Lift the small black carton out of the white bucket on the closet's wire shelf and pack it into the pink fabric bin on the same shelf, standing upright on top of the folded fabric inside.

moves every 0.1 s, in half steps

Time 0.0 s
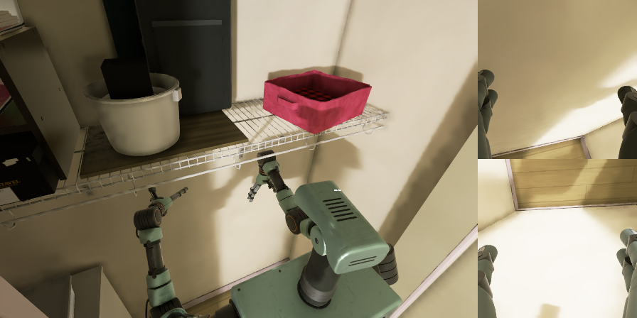C536 R534713469500600500408500461126t500425646i512574647m488574647e564682399 L425681434503542591594467512126t500575645i512426647m488426647e445707323

R502498496 L502498496
R500502500500502504500 L509494484497502501500
R497506503501506513500 L520488463493506501500
R495508502503510523500 L534480436488510503500
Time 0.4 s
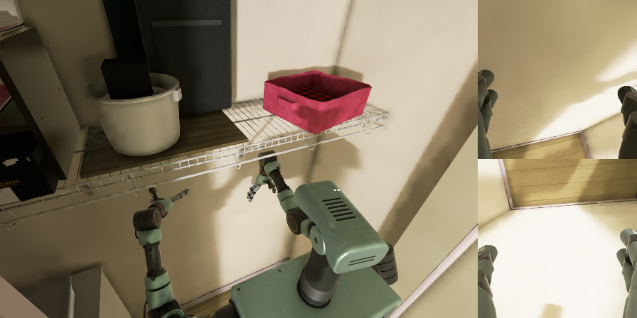C536 R533715470494600500407494464126t500425646i512574647m488574647e565683400 L428680429506545589594468510126t500575645i512426647m488426647e444707322

R494506498503514529500 L545474415484514506500
R496502489501518533500 L553470403482516505500
R498494480500518535500 L553470401481518505500
R500486470498518534500 L553466401480518507500
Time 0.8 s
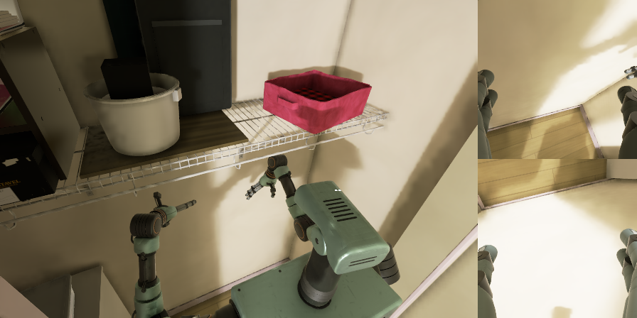C536 R532715467470595503407472475126t500425646i512574647m488574647e573691397 L439674409513557581596473503126t500575645i512426647m488426647e436705315

R504476460497518533500 L552464405482516507500
R508464445494518534500 L552458405484514506500
R511452433492518534500 L549454406486514507500
R514442421489518530500 L547442407488514508500
